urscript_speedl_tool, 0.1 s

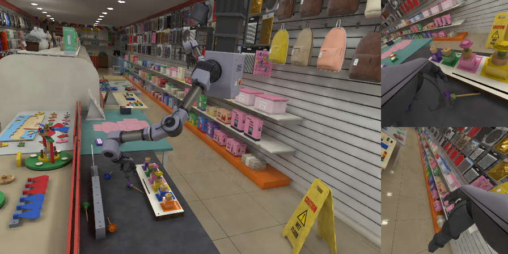R 4 136 2451, 14 98 16, 24 -19 95, 96, tips 15 -12 123, 26 105 124, 5 106 125, -16 106 122, -40 102 103. L -270 671 1238, 24 97 -6, -23 0 -97, 23, tips 15 -20 124, 23 -73 125, 5 -44 74, -11 -40 66, -27 -38 59. Base. Camera 745, 2 28 96, 100 -8 0

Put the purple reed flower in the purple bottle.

speedl(in_tool([0.000, 0.000, 0.000, 0.00, 0.00, 0.00]), a=5) # right
rq_move(0) # right
set_thumb([0.000, 0.000, 0.000]) # right
set_index([0.000, 0.000, 0.000]) # right
set_middle([0.000, 0.000, 0.000]) # right
set_ring([0.000, 0.000, 0.000]) # right
set_little([0.000, 0.000, 0.000]) # right
speedl(in_tool([0.000, 0.000, 0.000, 0.00, 0.00, 0.00]), a=5) # left
rq_move(198) # left
set_thumb([-0.001, -0.021, 0.000]) # left
set_index([-0.001, 0.010, 0.000]) # left
set_middle([0.000, 0.000, 0.000]) # left
set_ring([0.000, 0.000, 0.000]) # left
set_little([0.000, 0.000, 0.000]) # left
set_base([0.000, 0.000, 0.00])
